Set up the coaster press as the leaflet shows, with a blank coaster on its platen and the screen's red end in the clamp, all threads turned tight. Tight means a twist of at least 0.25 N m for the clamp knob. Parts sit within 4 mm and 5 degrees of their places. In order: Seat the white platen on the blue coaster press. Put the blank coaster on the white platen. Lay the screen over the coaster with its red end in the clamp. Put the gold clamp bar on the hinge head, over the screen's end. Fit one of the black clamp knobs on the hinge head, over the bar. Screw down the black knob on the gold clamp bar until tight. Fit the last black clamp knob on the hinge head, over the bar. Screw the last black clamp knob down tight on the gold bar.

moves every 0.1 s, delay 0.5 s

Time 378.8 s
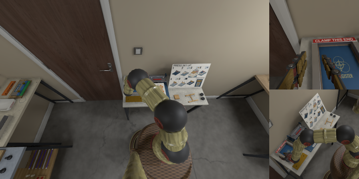C561 R484743406496564577600501505044e507600319

R501504499
R501501498
R501498499
R501498499500500500460
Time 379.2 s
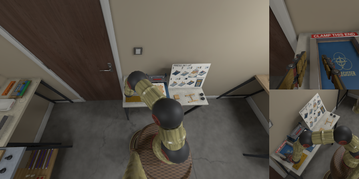C561 R486751406496565576600500505044e507606321

R501497499500500500460
R501498499500500500460
hold
R501498499500500500460
R501498499500500500464
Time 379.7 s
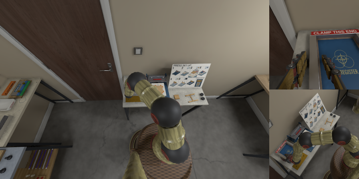C561 R486754406496564576600500505044e506610322

hold
hold
hold
hold
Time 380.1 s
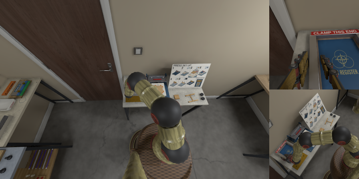C561 R486754406496565576600500505032e506610322

hold
hold
R501490499
R501480499
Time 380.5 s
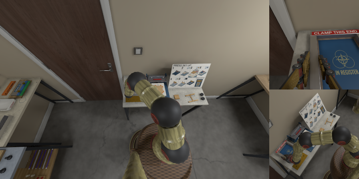C561 R486753406496565576600500505025e506610322

R502468499
R505461498
R511455496
R518452494
R528457490501501499500
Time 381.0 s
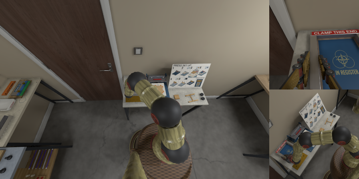C561 R486753405496565576600501505024e507609321

R537465488
R544475486
R548482485
R550489483
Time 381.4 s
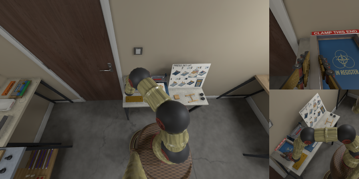C561 R488738405495565576600501505024e510595317

R550493483500501498500
R551497483
R551500482
R550503482501502499500
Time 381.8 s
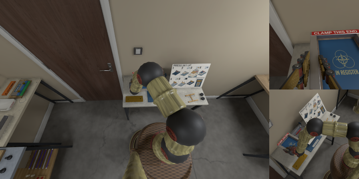C561 R502723400496564576600501505024e521581312

R549506483
R544511485
R537515486500501498500
R523515491
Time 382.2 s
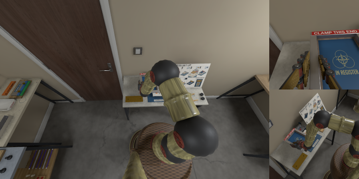C561 R523721393496565576600501505024e534576309

R511512496
R504507498
hold
hold
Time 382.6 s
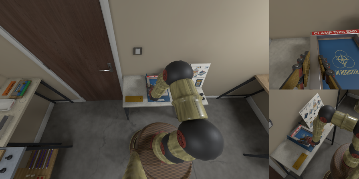C561 R542724386496564577600501504024e546578310

hold
R501497499500500499500
hold
R501499499
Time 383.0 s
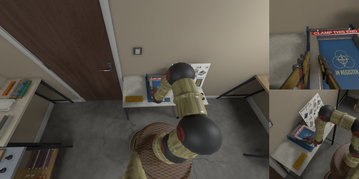C561 R549731384497564577600500503024e550583312

R501502499
R502503499500500499500
R502503499
R501503499
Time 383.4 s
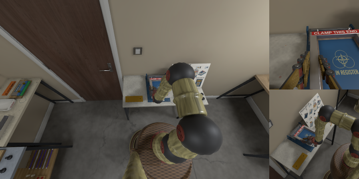C561 R549730384498564576600500503024e550583312

R501503498
R501503498500500498500
R501504499
R501504499
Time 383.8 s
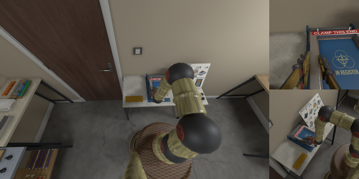C561 R549732384498565576600500503024e550584313

R501503498
R501503499
R501503499
R501502499
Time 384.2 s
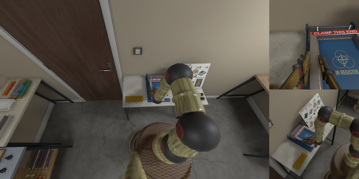C561 R549734384498565576600499503024e550586314

hold
R501498499
hold
hold
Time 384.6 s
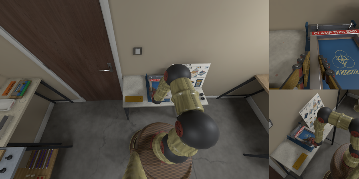C561 R549737384499565576600499503024e550588315

hold
hold
hold
R501498499500500500515
hold
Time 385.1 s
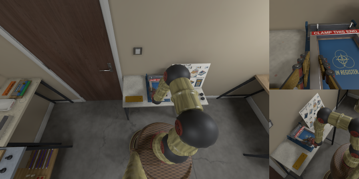C561 R549737384499565576600499503024e550589316

R501499498500500500500
hold
hold
R501498499
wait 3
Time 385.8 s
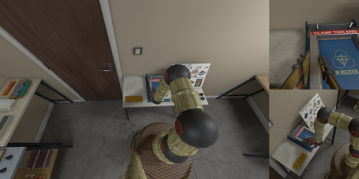C561 R549737384498565576600499503027e550589316

hold
R501490499
R501482499500500500503
R501476499
R501476498500500500513
R501478500
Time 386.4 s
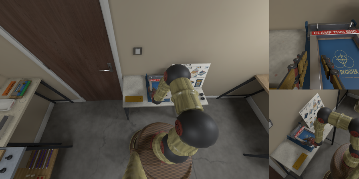C561 R549737384499565576600499503039e550589316

R501483500500500500523
R501487500
R501489499500500501522
R501489499
